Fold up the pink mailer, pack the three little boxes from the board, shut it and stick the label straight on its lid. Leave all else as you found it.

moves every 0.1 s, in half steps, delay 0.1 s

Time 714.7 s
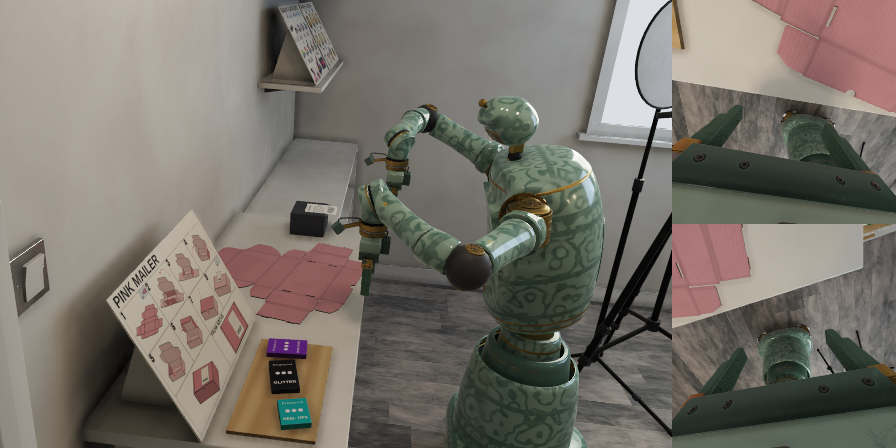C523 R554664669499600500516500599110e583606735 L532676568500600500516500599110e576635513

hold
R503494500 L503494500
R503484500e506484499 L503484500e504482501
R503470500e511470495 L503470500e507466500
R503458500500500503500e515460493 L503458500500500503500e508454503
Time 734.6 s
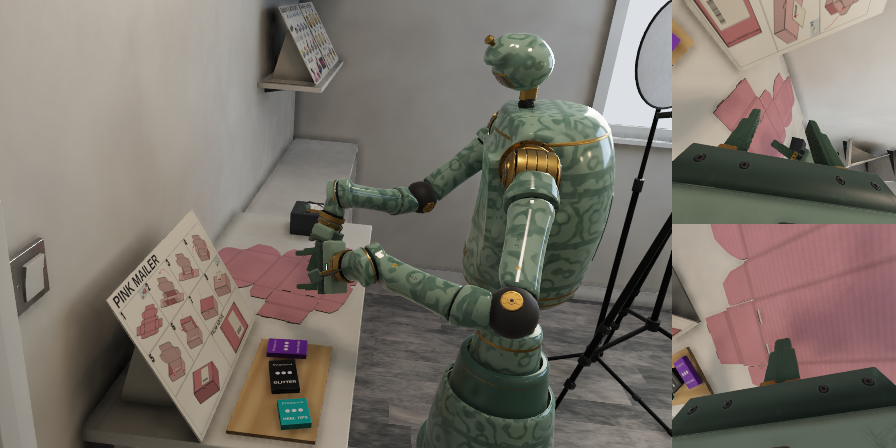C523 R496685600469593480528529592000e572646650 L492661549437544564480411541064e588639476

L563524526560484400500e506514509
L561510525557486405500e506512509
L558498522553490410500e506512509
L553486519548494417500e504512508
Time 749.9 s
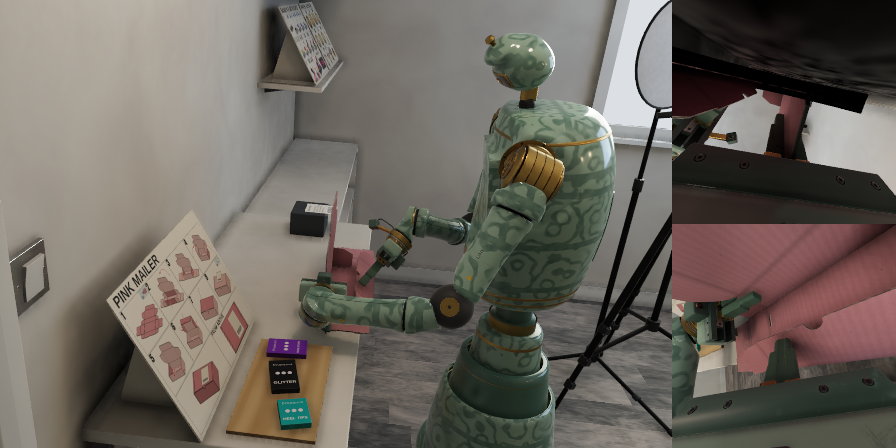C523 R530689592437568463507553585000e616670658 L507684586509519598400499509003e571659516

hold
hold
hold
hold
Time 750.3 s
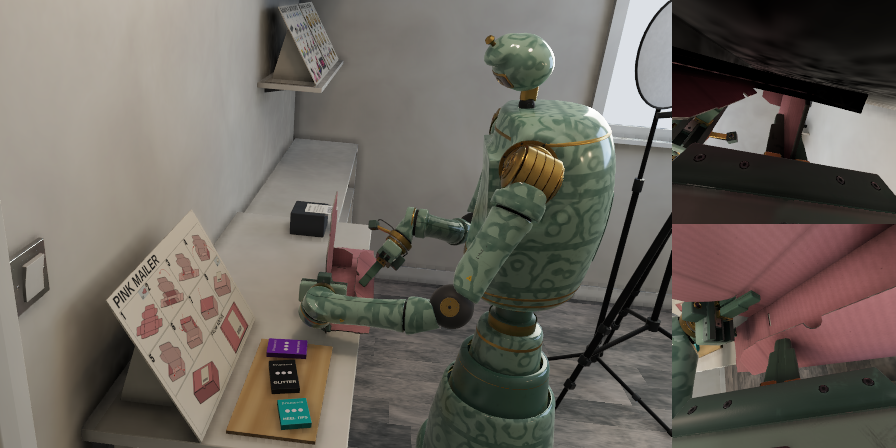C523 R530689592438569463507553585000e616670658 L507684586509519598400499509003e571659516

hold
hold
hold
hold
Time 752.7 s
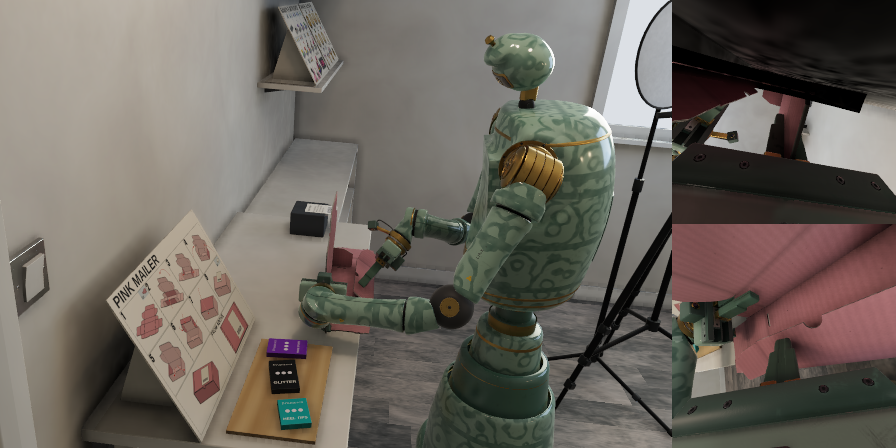C523 R529690592438569463507553585000e616670658 L507684586509519598400499509003e571659516

R502526504
hold
hold
hold
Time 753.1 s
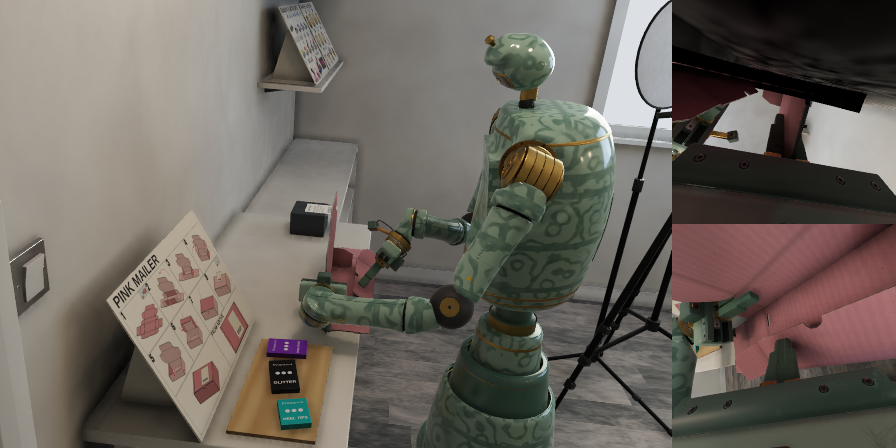C523 R529690592438569462507553585000e616670658 L507684586509519598400499509003e571659516

hold
hold
hold
hold
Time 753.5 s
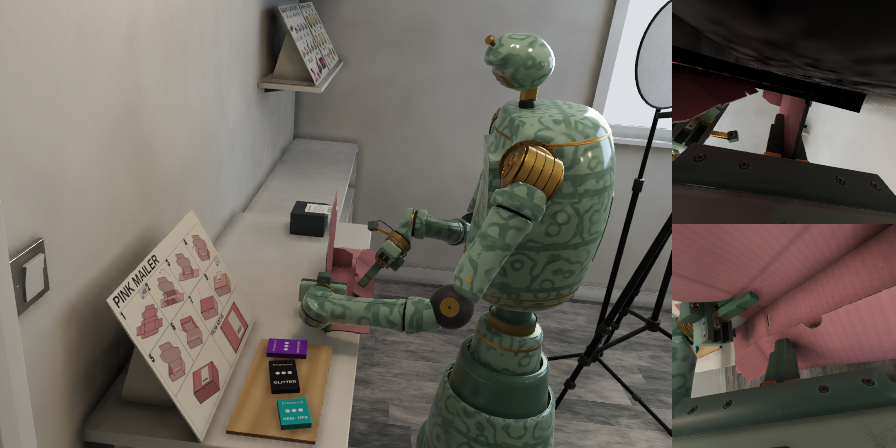C523 R529690592438569462507553585000e616670658 L507684586509519598400499509003e571659516

hold
R503524502
hold
hold
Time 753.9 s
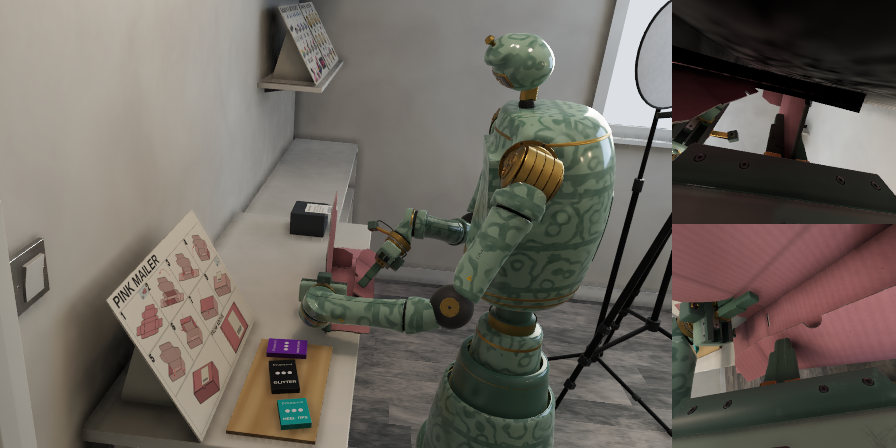C523 R529690592438569462507553585000e616670658 L507684586509519598400499509003e571659516

hold
hold
hold
R525496503498498489500
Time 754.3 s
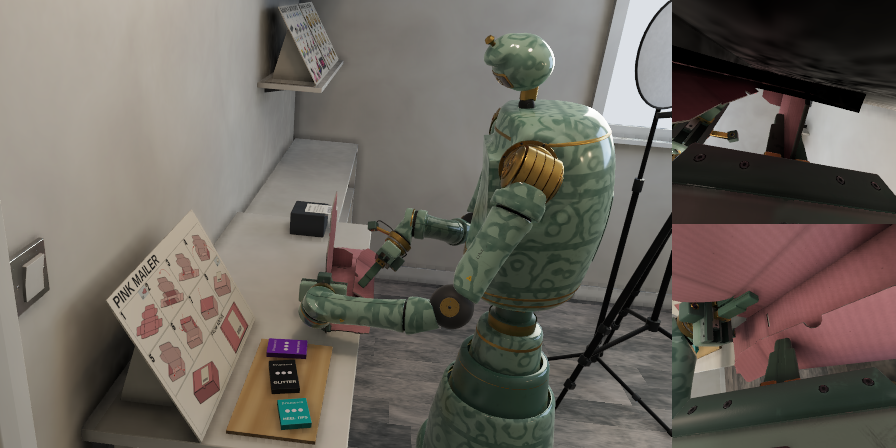C523 R529690592438569463507553585000e616670658 L507684586509519598400499509003e571659516

R545466506491496481500
R549444518483492480500
R544440535478488479500e505496541
R540452557480484480500
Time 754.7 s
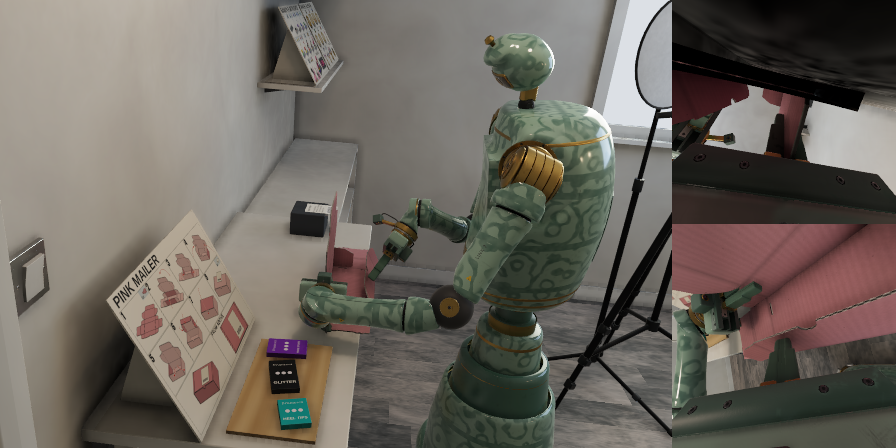C523 R537683593446571456510557581000e620670659 L507684586509519598400500510003e571659516

R536466573484484481500
R534480589491486481500
R530490598496486482500
R527494602497486483500
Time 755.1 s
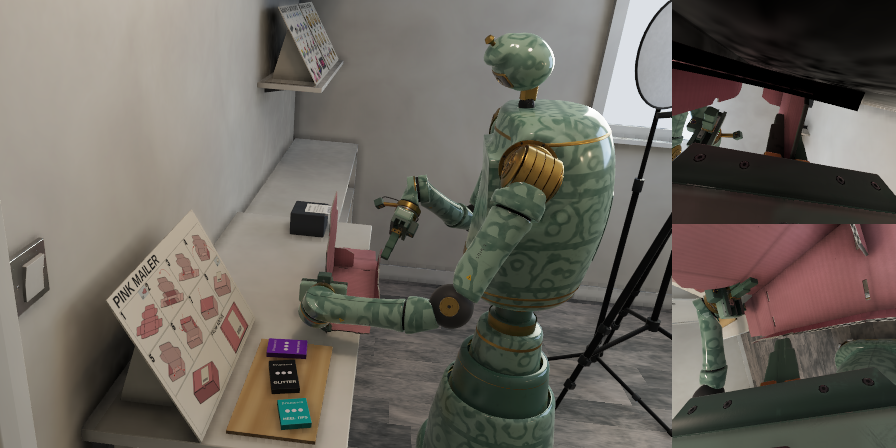C523 R546675611463572442510565575000e621666681 L507684586510520598401500510003e571659516

R526496596499486484500e512462593
R517498562498492489500
R505500524
R499500504
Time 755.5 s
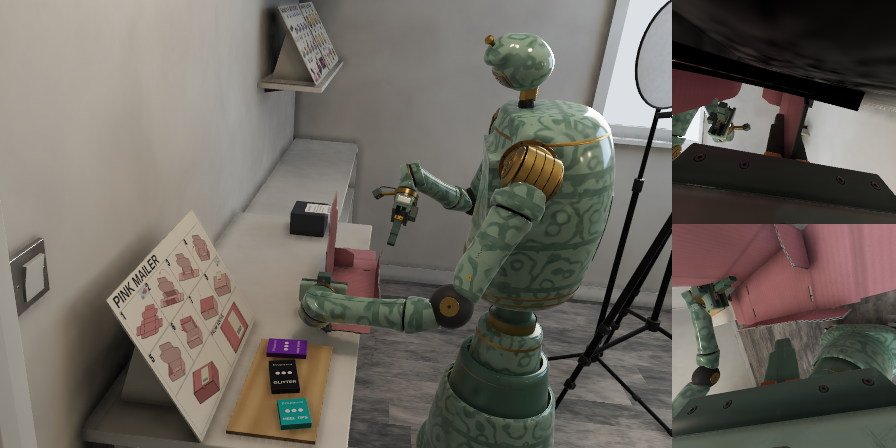C523 R551674626473574438510566575000e623661693 L507684586510520598401500510003e571659516

hold
R499504504501498498500
R506522519505490494500
R511542533507484490500
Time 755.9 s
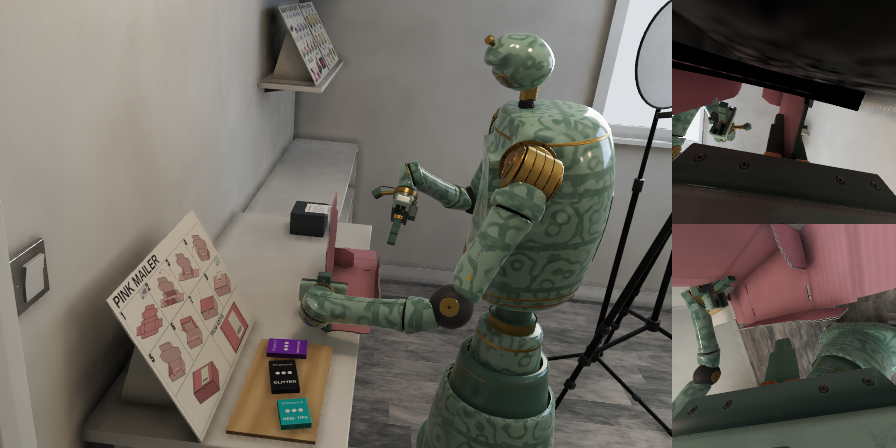C523 R550674627474574438510566575000e623660694 L507684586510520598401500510003e571659516

R512556531506490492500
R507562520e529508491
R489544522e511508488
R466518527503500500500e480500497
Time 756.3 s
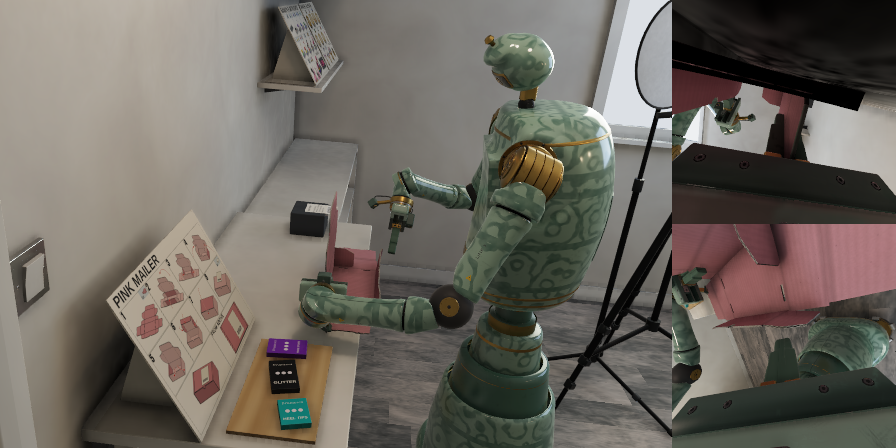C523 R553685632483578439508562578000e625659696 L507684586510520598401500510003e571659516

R448502527507498498500e452492502
R440496518510498497500
R440494501515498496500
R445492480518496493500
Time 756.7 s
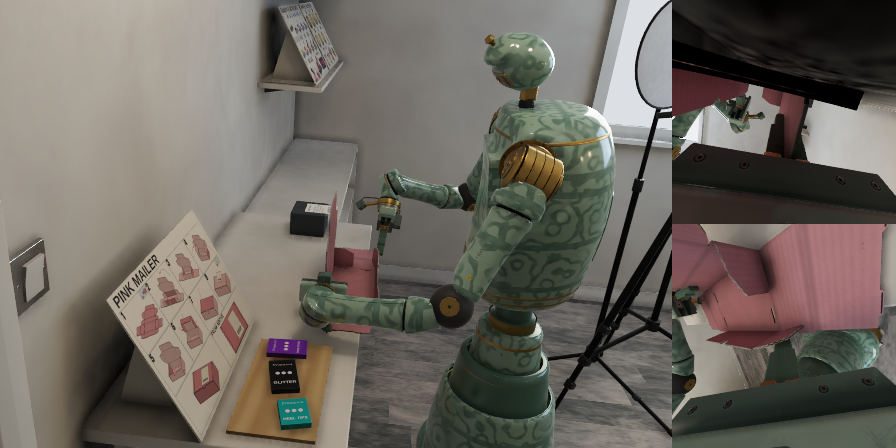C523 R543687638485580442508559580000e617658696 L507684586509520598400500509003e571659516

R459488458520496493500
R476488445519498494500
R496492445518498493500
R510496445518498493500e460500463
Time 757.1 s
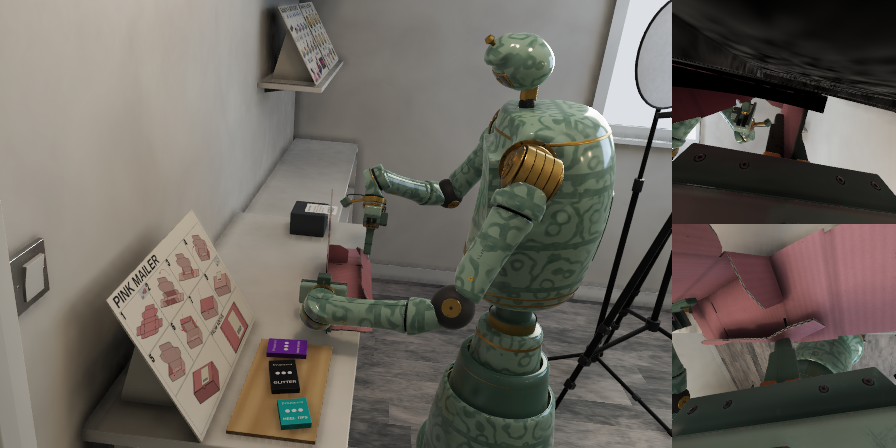C523 R534685629492589455509546588000e597655689 L507684586507520598400499508003e572659516

R523498452514498495500
R527496460510498497500
R514462481506498499500
R506432499500502503500
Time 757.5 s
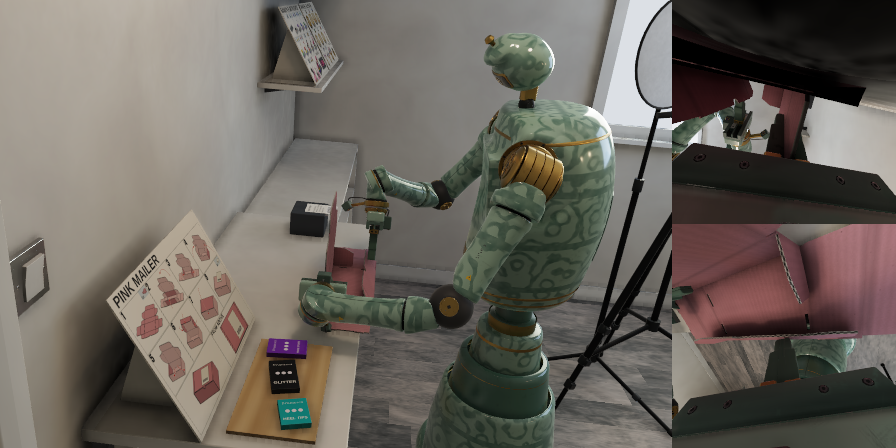C523 R539683620496593463509537592000e591654686 L507684586510521597400500510003e571659516

R526452499494512525500e536512519
R553490489489524549500
R561512488486530559500
R551518491488528558500
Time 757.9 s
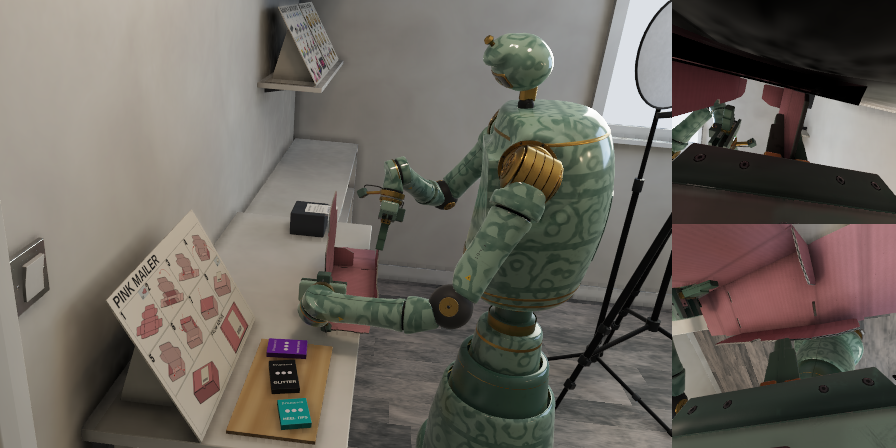C523 R544676619476589462510541590000e601658688 L507684586510521597401500510003e571659516

R529538494491522543500
R504552498493514530500
R482540501497508518500
R469514505499504509500
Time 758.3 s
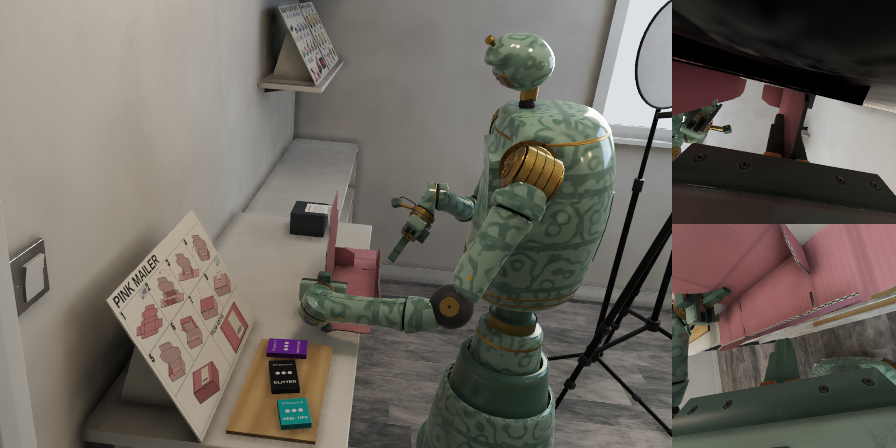C523 R550684617444574463509550586000e629664688 L507684586510521597401500510003e571659516

R458496507499502504500e470496503
R460488511
R496494532
R537506554
